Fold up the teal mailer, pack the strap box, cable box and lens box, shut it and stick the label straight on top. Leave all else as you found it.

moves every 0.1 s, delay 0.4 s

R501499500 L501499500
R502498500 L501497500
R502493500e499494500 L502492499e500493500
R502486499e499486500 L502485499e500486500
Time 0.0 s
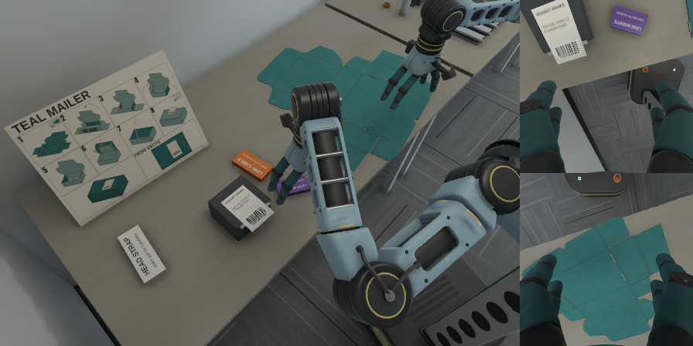C554 R592664432500600500412500452112t519434631i519566631m481566631r481434631e666618453 L518659360500600500588500547112t519566631i519434631m481434631r481566631e538637294

R501478499e499478500 L502478499e500477499
R501472499e499473499 L501471500e499473501
R501467500e499471499 L501467500e498471502
R502467500e499471499 L501467500e498472502
R502470500e499473499 L502470500e499473501
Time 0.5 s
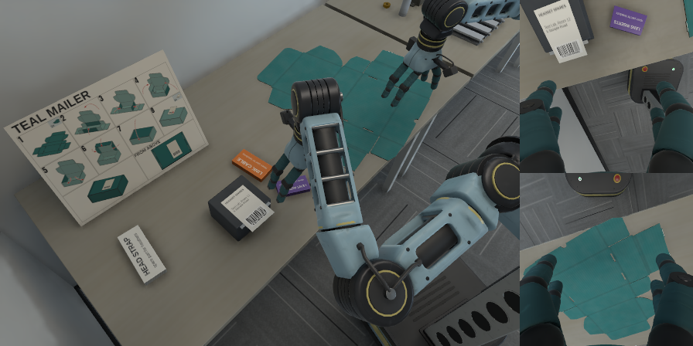C554 R592659432500600500412500452112t519434631i519566631m481566631r481434631e666614453 L518655360500600500588500547112t519566631i519434631m481434631r481566631e538633294

R502474499e499475499 L502474499e500475501
R501476499e499477500 L502476499e500477500
R501475500e499475500 L501475499e500475500
R501473500e499473500 L501473500e500473501
R501472500e499472500 L501472500e500472500
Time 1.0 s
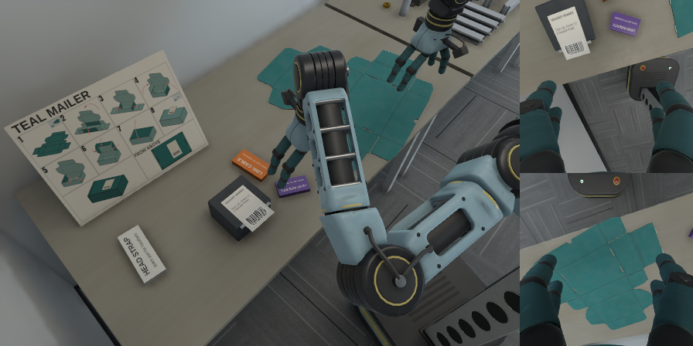C554 R592646432500600500412500452112t519434631i519566631m481566631r481434631e666602452 L518642360500600500588500547112t519566631i519434631m481434631r481566631e537621294

R502472499e499472500 L502471500e500471500
R502471499e499472500 L502470499e500471500
R502473499e499473500 L502472499e500471500
R501478500e499475500 L501477499e501473498
R501485500e499482500 L501485500e501480498
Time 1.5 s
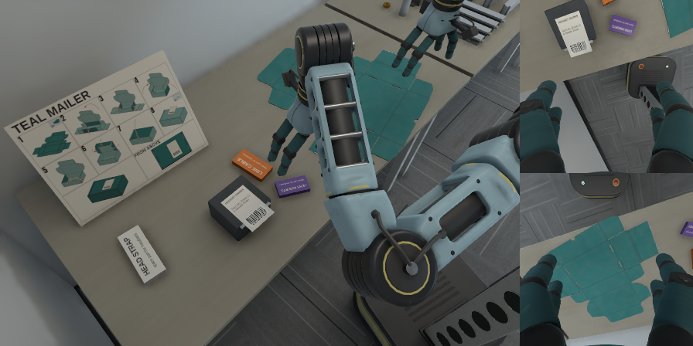C554 R592635432500600500412500452112t519434631i519566631m481566631r481434631e666590452 L518630360500600500588500547112t519566631i519434631m481434631r481566631e537610294

hold
hold
hold
hold
B502496505
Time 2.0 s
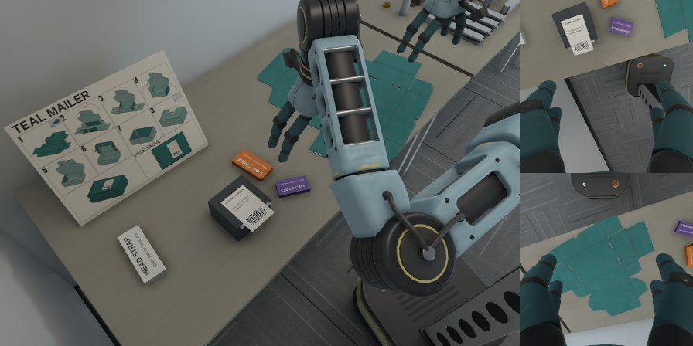C554 R592627432500600500412500452112t519434631i519566631m481566631r481434631e666581453 L518622360500600500588500547112t519566631i519434631m481434631r481566631e538600294

B507487514
B514477526
B521468537
B526459547
L502499502 B530453554
B533449559
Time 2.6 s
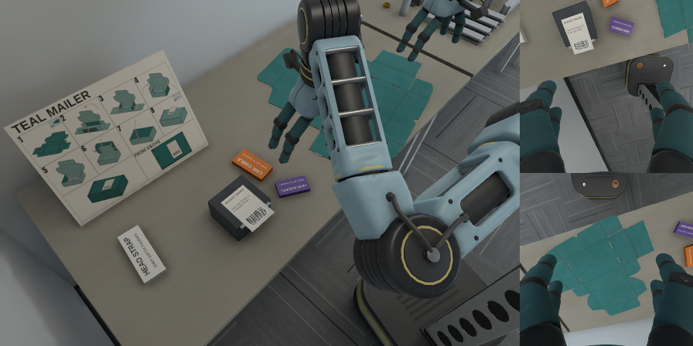C554 R591626433501600500413501450112t519434631i519566631m481566631r481434631e665581458 L519622358500600500587500550112t519566631i519434631m481434631r481566631e543599294

B535446562
B535445563
B534447562
B532451558
B528457551
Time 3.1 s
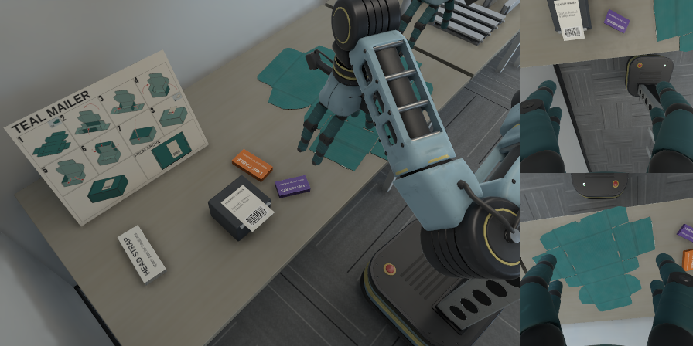C554 R589626447500600500425500434112t519434631i519566631m481566631r481434631e655581486 L533622360500600500575500566112t519566631i519434631m481434631r481566631e570600301

B523464542
B517472532
B511481521
B505491509
hold
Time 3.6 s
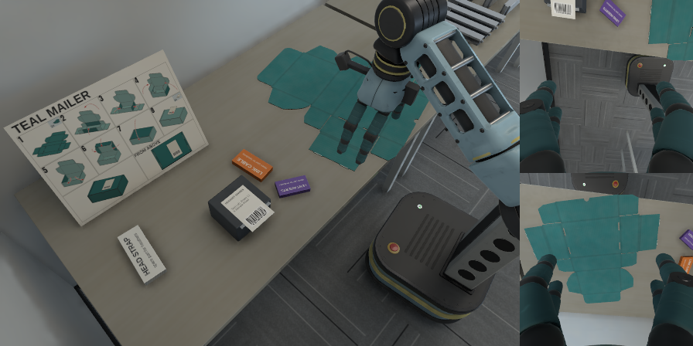C554 R583626460500600500441500420112t519434631i519566631m481566631r481434631e640581510 L547622363500600500560500580112t519566631i519434631m481434631r481566631e594600311

hold
hold
hold
hold
hold
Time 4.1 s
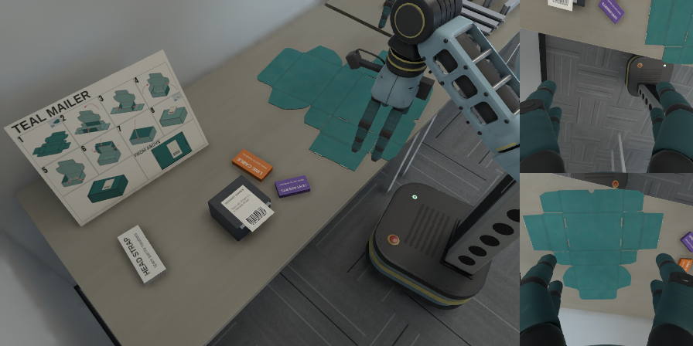C554 R582626463500600500445500417112t519434631i519566631m481566631r481434631e637581515 L550622364500600500555500583112t519566631i519434631m481434631r481566631e599600314

hold
hold
hold
hold
hold
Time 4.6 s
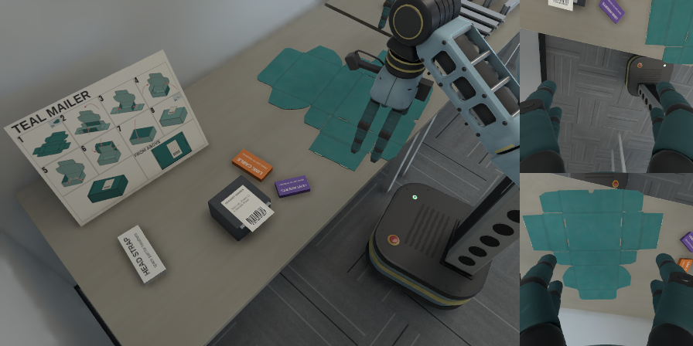C554 R582626463500600500445500417112t519434631i519566631m481566631r481434631e637581515 L550622364500600500555500583112t519566631i519434631m481434631r481566631e599600314

hold
L502500502501499500500
L501503507504497500500
L501507516509494499500
L501511527515491498500
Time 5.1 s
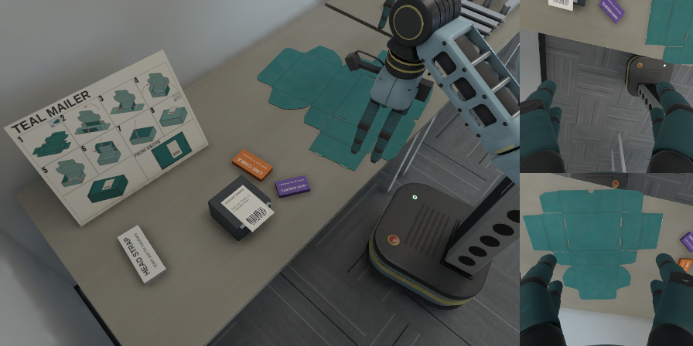C554 R582626463500600500445500417112t519434631i519566631m481566631r481434631e637581515 L550622364500600500555500583112t519566631i519434631m481434631r481566631e599600314

L502513538522486495500e503511500
L502513549529481492500e503517501
L503510560535476488500e503520502
L504504570540471482500e504523502
L504495577545466474500e503524504
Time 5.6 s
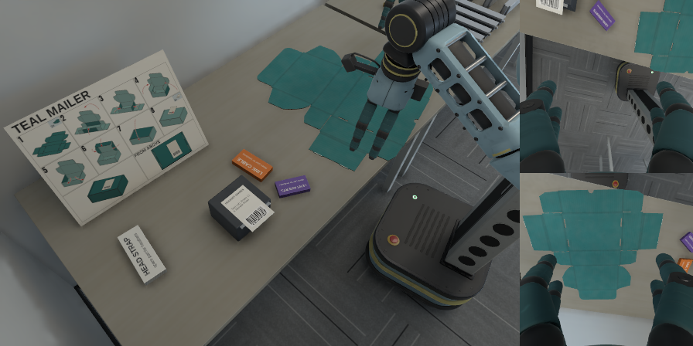C554 R582626463500600500445500417112t519434631i519566631m481566631r481434631e637581515 L550625372502599515547486587112t519566631i519434631m481434631r481566631e599601314

L502484581549462464500e502527506
L497472580552460454500e502531508
L490463575553459443500e500535511
L480458566554460433500e499537514
L470459555554462422500e497538518
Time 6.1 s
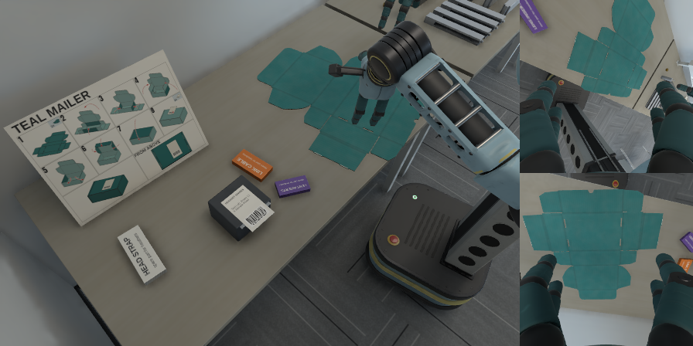C554 R582626463500600500445500417112t519434631i519566631m481566631r481434631e637581515 L551626403510572569495431572112t519566631i519434631m481434631r481566631e600610316

L462469546552466414500e495539522
L457486539550471407500
L457509536547476403500
L464534536543479401500
L475556538537481401500e485529535
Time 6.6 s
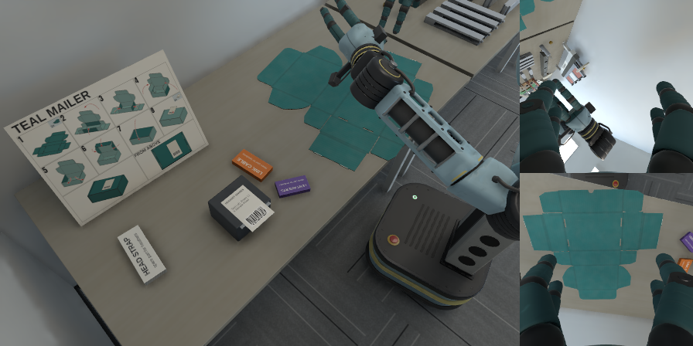C554 R582626463500600500445500417112t519434631i519566631m481566631r481434631e637581515 L541608432491498600407463491112t519566631i519434631m481434631r481566631e597623322

L489570537532481404500e484524535
L501573531529479409500e484519534
L509567521528475416500e487517533
L513556511527471423500e490516533
L515545503525468431500e492515532
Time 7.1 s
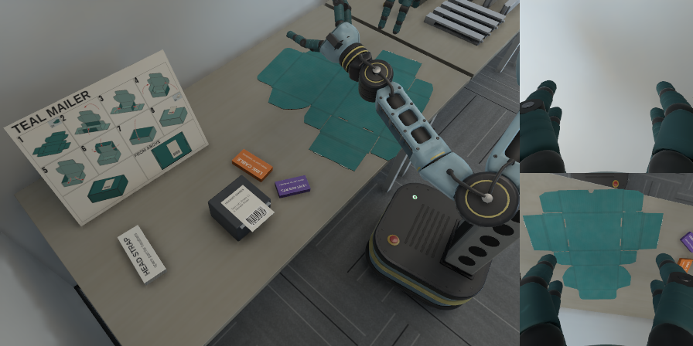C554 R582626463500600500445500417112t519434631i519566631m481566631r481434631e637581515 L525622448442492581465592484112t519566631i519434631m481434631r481566631e592637336

L517535497523466439500e495514531
L519526494520467448500e497513529
L520520493517468456500e499512526
L519515493513472464500e499510524
L517510493510476471500e499508520
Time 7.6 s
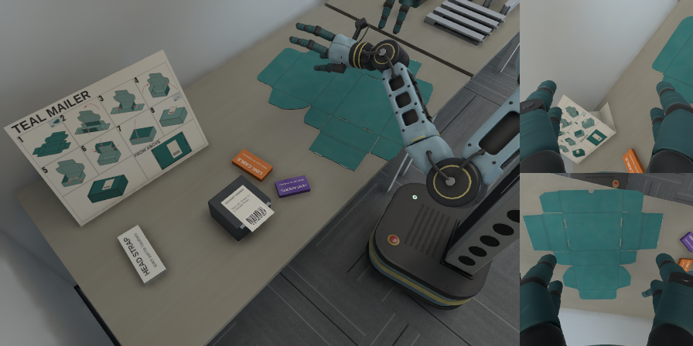C554 R582626463500600500445500417112t519434631i519566631m481566631r481434631e637581515 L528647452429541558566568532112t519566631i519434631m481434631r481566631e589645349

L515507494507481478500e500506516
L511504496505487485500e500504512
L507502498502492491500e499502508
hold
hold
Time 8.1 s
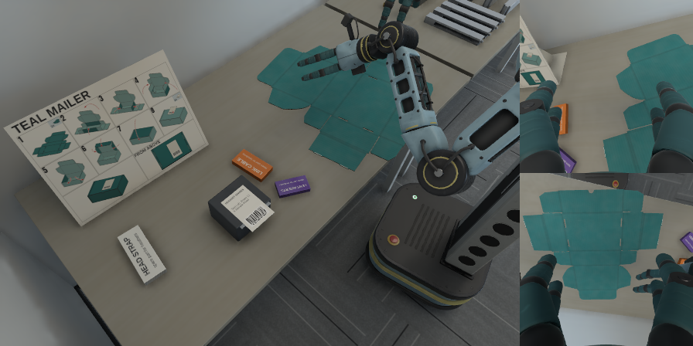C554 R582626463500600500445500417112t519434631i519566631m481566631r481434631e637581515 L536655448439567542569519570112t519566631i519434631m481434631r481566631e589649358

hold
hold
hold
L502499500
L503499500
hold
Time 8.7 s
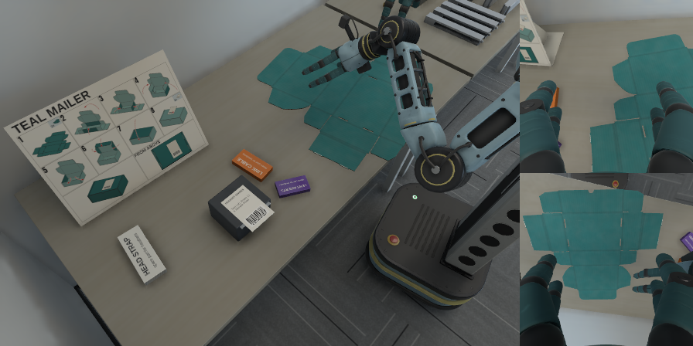C554 R582626463500600500445500417112t519434631i519566631m481566631r481434631e637581515 L538655448441571539565512575112t519566631i519434631m481434631r481566631e589649360

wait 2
R504505508499511503500t500502501i500498501m500498501r500502501 L501505499502501488500t500499501i500502501m500502501r500498501
R506510516499522507500t500507502i500489503m500489503r500511503 L501511497503502477500t500493502i500511503m500511503r500489503
R508514522498530509500t500504500i500496500m500496500r500504500 L501515496504503468500t500496501i500506502m500506502r500494502
R508515524498532510500t500503499i500498499m500498499r500502499 L502517496504503466500t500489503i500518504m500518504r500482504
R508515524498532510500t500501498i500500498m500500498r500500498 L502517496504503465500t500499498i500500498m500500498r500500498
R508516524498532510500t500503499i500498499m500498499r500502499 L501518495504503465500t500500498
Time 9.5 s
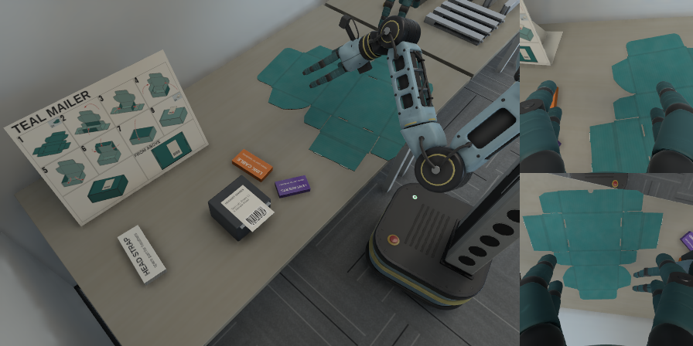C554 R582627464499600500439499421112t519435632i519565632m481565632r481435632e639581518 L538657447447575540566507575112t519565632i519435631m481435631r481565632e588649360

R508516523498532509500t500505500i500496500m500496500r500504500e521504519 L501518495504503465500t500502498i500495497m500495497r500505497
R508515523497532509500t500505500i500496500m500496500r500504500e521502517 L501519495504503466500t500497499i500500498m500500498r500500498
R507515524494532508500t500504501i500496501m500496501r500504501e523506518 L501519496504503466500i500503499m500503499r500497499
R508516524490532508500t500511501i500484502m500484502r500516502 L501517496504503468500i500502500m500502500r500498500
R508517525487532508500t500503501i500496501m500496501r500504501 L501512497503502477500t500493501i500511502m500511502r500489502
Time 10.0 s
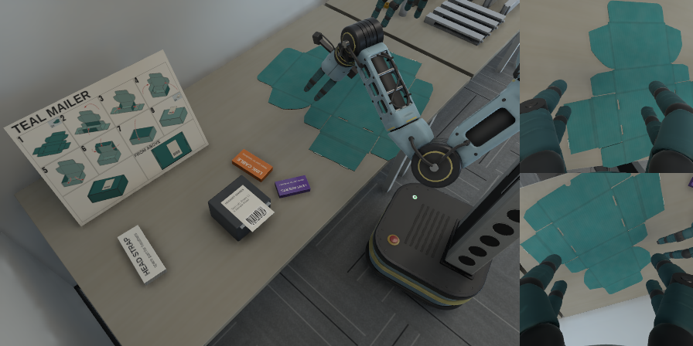C554 R584634474483599501411485457101t519441631i519559631m481559631r481441631e649584528 L539665446491588546563469571100t519559632i519443632m481443632r481557632e586649366

R508516526485531508500t500508501i500489501m500489501r500511501 Lt500499500i500501500m500501500r500499500
R508516526484531508500t500494499i500506498m500506498r500494498 L502501499t500495501i500508501m500508501r500492501
R509516525484531508500 Lt500502500i500497499m500497499r500504499
R509517525484531508500t500494499 Li500497499m500497499r500503499
R508517525484530507500 Lt500503499
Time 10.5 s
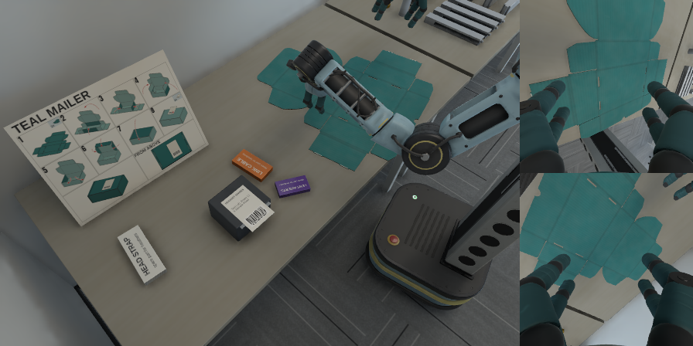C554 R587641485472596500404472506082t519451632i519549633m481549633r481451633e661589537 L540672444532580551545440566089t519553632i519448632m481448632r481552632e582647373

R507517525482529504500
R507517525479528500500e531512506
R507516525477527498500e528509504
R507516526477527497500
R507516526477526496500
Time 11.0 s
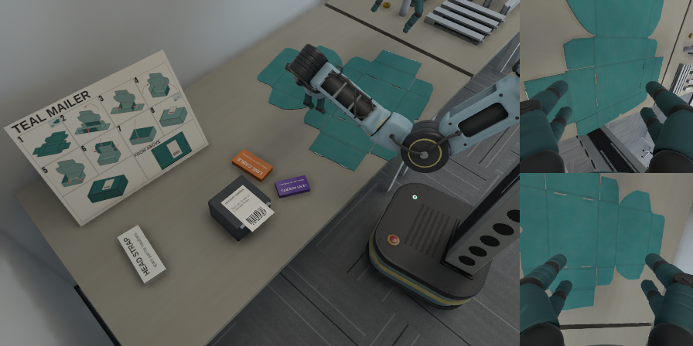C554 R590648495459591493422470555092t519446631i519554631m481554631r481446631e677597543 L540672444533580551544440566092t519554631i519447631m481447631r481554631e582647373

R507517526476526496500
R507516525476526496500
R507517525477526496500
R507516525478526492500
R506516525479525488500
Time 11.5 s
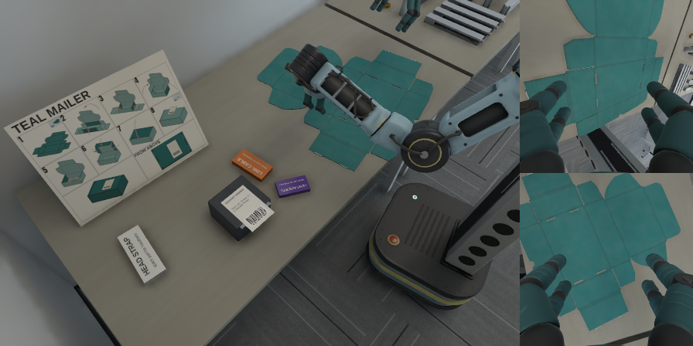C554 R592656506457588479452497588092t519446631i519554631m481554631r481446631e689601544 L540672444533580551544440566093t519555631i519446631m481446631r481554631e582647373

R506516525479524484500
R506517525479523483500
R506516525480523482500
R506516525480522482500
R506516525480522482500
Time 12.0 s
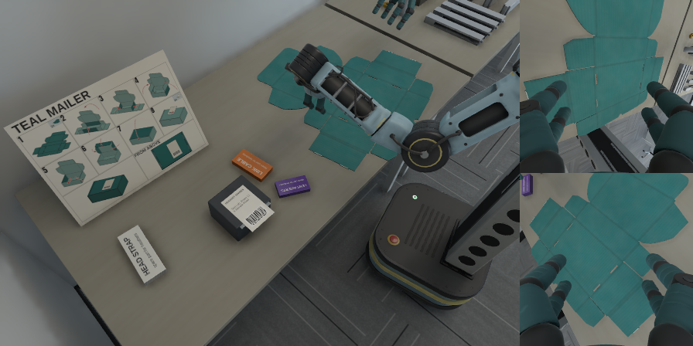C554 R595663517456584467490533594092t519446631i519554631m481554631r481446631e694604543 L540672444533580550544440566093t519555631i519446631m481446631r481554631e582647373

R506515523481521483500e486504499
R505511516487516488500e491504499
Re494501500
hold
hold
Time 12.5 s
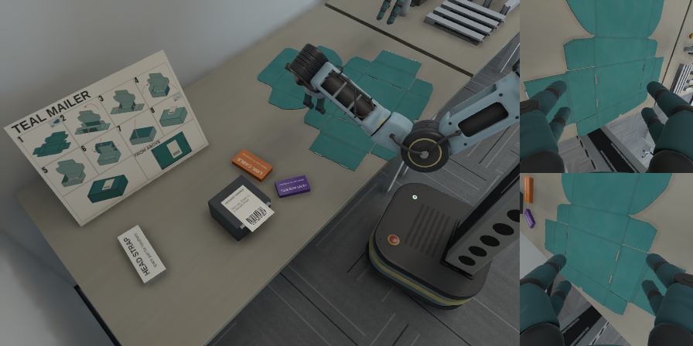C554 R597670528465581453532557575092t519446631i519554631m481554631r481446631e690608543 L540672444533580550544440566093t519555631i519446631m481446631r481554631e582647373

hold
hold
hold
hold
R501499498 L500500499
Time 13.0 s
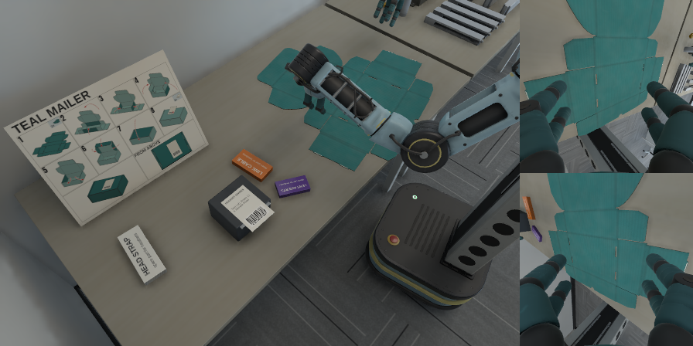C554 R598673531467580450545560566092t519446631i519554631m481554631r481446631e689608543 L540672444533580550544440566093t519555631i519446631m481446631r481554631e582647373

hold
hold
R501499499
L501500499
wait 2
R499505500t500502500i500496501m500496501r500504501 L500505500t500497501i500503501m500503501r500497501
R497510500t500508501i500487502m500487502r500513502 L499510502t500491501i500512501m500512501r500488501
R496515501t500504500i500495500m500495500r500505500 L498515503t500495500i500504500m500504500r500496500
R496516501t500504499i500498499m500498499r500502499 L497516503t500497499i500503499m500503499r500497499
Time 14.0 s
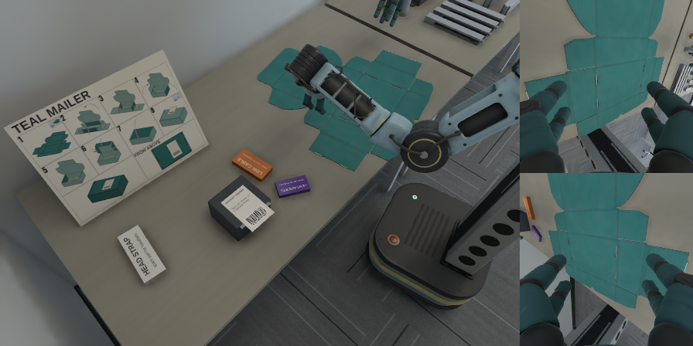C554 R598672531467580450545560567092t519446631i519554631m481554631r481446631e689608543 L540673444533580550544440566093t519555631i519446631m481446631r481554631e582647373

R496516501500500500500t500503499i500499499m500499499r500501499 L497516503
R496515501t500502500i500496500m500496500r500504500 L498515503t500493500i500511500m500511500r500489500
R496515501t500512500i500481499m500481499r500519499 L498515503t500495500i500504500m500504500r500496500
R496516501t500505500i500496500m500496500r500504500 L498516503t500494500i500508500m500508500r500492500
R496515500t500504500i500498500m500498500r500502500 L498516503t500485499i500520498m500520498r500480498
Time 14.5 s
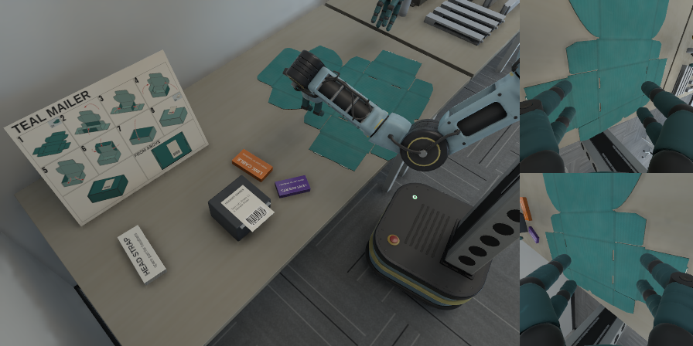C554 R596678532467580450544560566079t519452631i519547631m481547631r481453631e686610542 L539679446533580550544440566080t519548631i519452631m481452631r481548631e583647374

R496516501t500505499i500494499m500494499r500506499 L498516503t500496500i500505500m500505500r500495500
R496516501t500503500i500499500m500499500r500501500 L498516503t500488499i500517498m500517498r500484498
R496515501t500506500i500492499m500492499r500508499 L498516503t500500501i500497500m500497500r500503500
R496515501t500503500i500499500m500499500r500501500 L498515503
R496515501t500506500i500490499m500490499r500510499 L498515503t500500501i500496501m500496501r500503501
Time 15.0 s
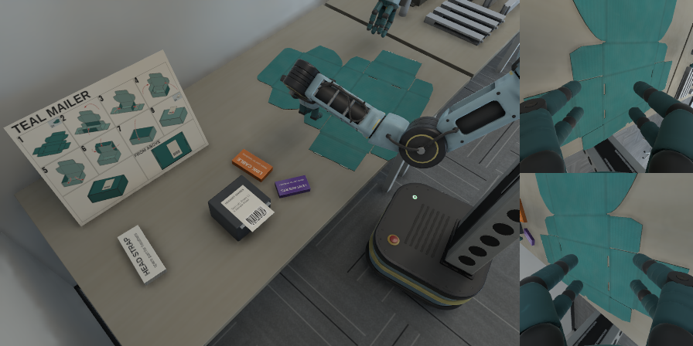C554 R594685532467580450544560566061t519461631i519538631m481538631r481462631e682614541 L537686447533580550544440566050t519535631i519469631m481469631r481531631e583648376

R496516501t500503500i500498500m500498500r500502500 L497515503
R496516501t500507499i500490498m500490498r500510498 L498516503t500495499i500504500m500504500r500496500
R496516501t500503500i500499500m500499500r500501500 L498516503t500494498i500510498m500510498r500491498
R496515501t500505499i500492499m500492499r500508499 L498515503t500495500i500505500m500505500r500495500
R496515501t500503501i500499501m500499501r500501501 L498515502500499500500t500495500i500508499m500508499r500492499
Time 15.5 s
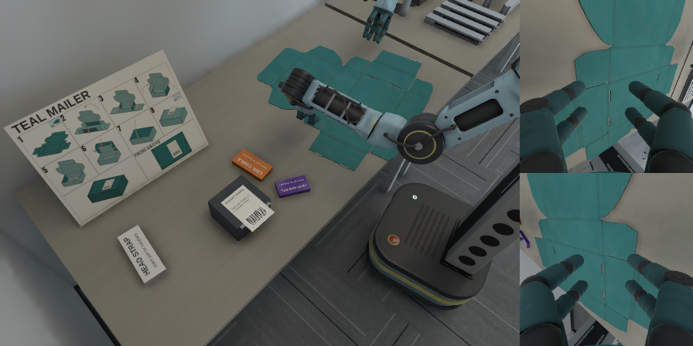C554 R592692533467580450544560566045t519468631i519530631m481530631r481471631e677618539 L536693449533580550544439566048t519532632i519468631m481468631r481532631e582647379

R497516500500499500500t500505499i500493499m500493499r500507499 L498516502t500489498i500515496m500515496r500484496
R498518500t500501501i500501501m500501501r500499501 L499518501t500498500i500503500m500503500r500497500
R498520499r500498501 L499520502t500502501i500495501m500496501r500504501
R499522499i500503501 L500522501i500492502m500492502
R500522499 L501522501r500506501
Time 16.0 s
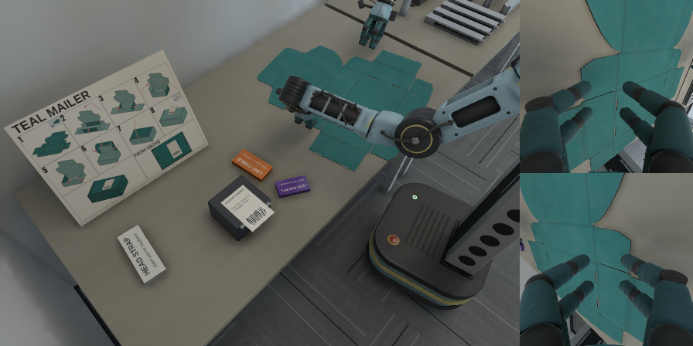C554 R590700534467580449544560566033t519474631i519524630m481524630r481476630e672622535 L535700450533580551543439567028t519523630i519479630m481479630r481521630e582646382

R501515499 L502515499t500501500
R500507498 L502507500
R498502495 L504502503i500498501m500498501
R495501491i500503501m500503501 L506502507i500496501m500496501
R494501489e496498499 L508501510
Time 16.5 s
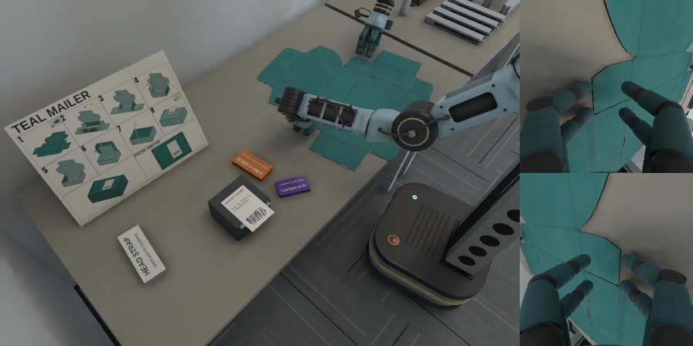C554 R589708534467580449544561566033t519474631i519524631m481524631r481475631e667627531 L534709451533579551543439567032t519525631i519477630m481477630r481525631e581645386

R493500489i500504501m500504501e496497498 L508501511i500495501m500495501
R496500491 L507501508i500495502m500495502
Ri500504501m500504501 Li500496502m500496502
R498499495 L504500504
R498496496 L504498503
